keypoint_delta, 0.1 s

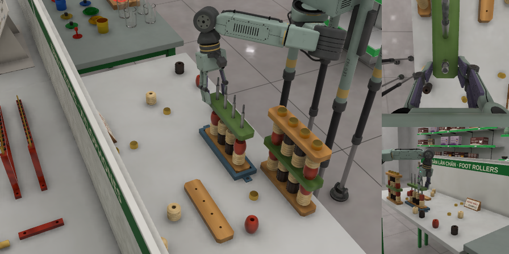R 82 845 1166, 13 95 -27, -90 0 -43, 53. Base. Camera 1021, 0 64 77, 100 0 0

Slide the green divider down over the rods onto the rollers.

R500527501492500495509500503 B500500500
